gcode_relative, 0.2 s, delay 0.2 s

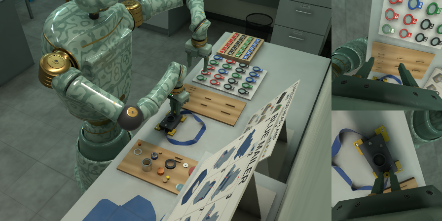R 391 78 43, 0 0 -100, -97 24 0, 17. L 393 285 152, 0 0 -100, 100 -1 0, 68. Base. Camera 898 -881 1049, -37 63 -68, 87 49 -2

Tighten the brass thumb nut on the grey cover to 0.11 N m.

T1 G91 G1 X0.6 Y-0.7 Z-0.1 A0.1 B-0.1 C-24.4 S8.8
